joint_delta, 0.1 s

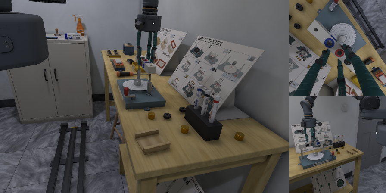R joints -8 7 51 87 -13 50 -63, 641 28 151, -1 0 -100, -78 63 1, 49. Torso joints 883. Base. Camera -30 -422 348, 76 50 -42, 58 -82 6

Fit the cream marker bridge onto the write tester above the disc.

R499501505501502494501491 B500500500
